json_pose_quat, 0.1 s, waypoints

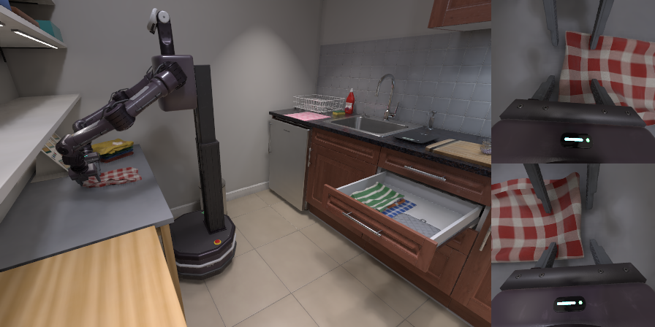R 551 -29 800, -6 52 -85, 100 1 -7, 65. L 547 58 799, -5 -55 -84, -100 -1 6, 71. Base. Camera 244 1408 1356, -37 -84 -39, -91 41 -2
{"right": {"position": [0.551, -0.029, 0.800], "rotation": [0.217, -0.684, -0.676, -0.167], "gripper": 0.065}, "left": {"position": [0.547, 0.058, 0.799], "rotation": [0.222, 0.686, -0.669, 0.181], "gripper": 0.071}, "base": [0.000, 0.000, 0.000]}

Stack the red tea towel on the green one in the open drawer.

{"right": {"position": [0.548, -0.030, 0.796], "rotation": [0.216, -0.684, -0.676, -0.168], "gripper": 0.054}, "left": {"position": [0.544, 0.058, 0.796], "rotation": [0.221, 0.686, -0.669, 0.181], "gripper": 0.061}}
